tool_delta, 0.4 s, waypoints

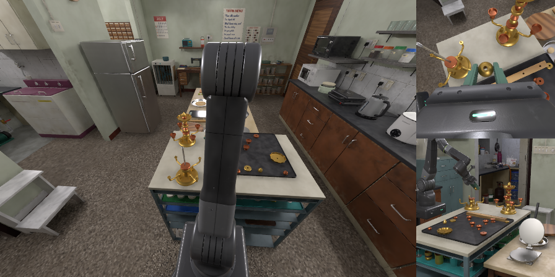R -2 464 621, -61 74 27, 40 -1 92, 35. Base. Camera 679, 0 61 79, 100 0 0

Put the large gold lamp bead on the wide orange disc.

R567355495527500471466
